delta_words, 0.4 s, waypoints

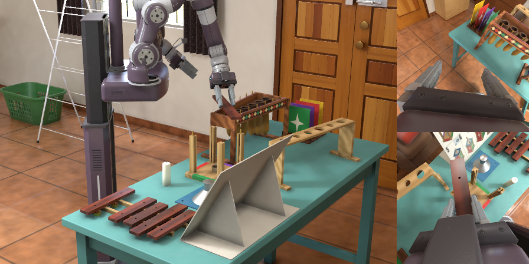R 108 653 2252, 14 78 -61, -97 -2 -25, 39. L -22 667 2814, 75 65 -6, -5 -4 -100, 94. Base. Camera 926, 0 32 95, 100 0 0

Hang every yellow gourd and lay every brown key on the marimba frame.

R right 85 down 2 away 130 tipnear 1 ccw 16 close 9 L right 0 tipaway 0 B500500500
